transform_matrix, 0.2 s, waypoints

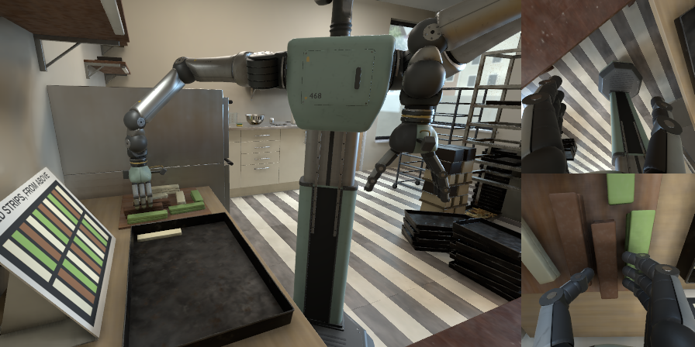R 171 -688 67, -1 0 -100, 75 66 0, 42, tips 0 -30 145, 23 29 147, 0 29 147, -23 29 147. L 360 174 276, 0 0 -100, 0 -100 0, 126, tips 0 76 145, 23 -74 147, 0 -74 147, -23 -74 147. Base. Camera 1014 14 472, -93 -25 -27, -27 96 2
right matrix: -0.660 0.751 -0.007 0.171 0.751 0.660 0.002 -0.688 0.006 -0.003 -1.000 0.067; gripper: 0.042; thumb: 0.000 -0.030 0.145; index: 0.023 0.029 0.147; middle: 0.000 0.029 0.147; ring: -0.023 0.029 0.147
left matrix: 1.000 0.000 -0.002 0.360 0.000 -1.000 0.002 0.174 -0.002 -0.002 -1.000 0.276; gripper: 0.126; thumb: 0.000 0.076 0.145; index: 0.023 -0.074 0.147; middle: 0.000 -0.074 0.147; ring: -0.023 -0.074 0.147
base: 0.000 0.000 0.000

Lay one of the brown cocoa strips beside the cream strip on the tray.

right matrix: -0.656 0.755 -0.001 0.175 0.755 0.656 0.009 -0.687 0.007 0.005 -1.000 0.062; thumb: 0.000 -0.031 0.145; ring: -0.023 0.028 0.147
left matrix: 1.000 0.000 -0.003 0.360 0.000 -1.000 0.002 0.174 -0.003 -0.002 -1.000 0.276
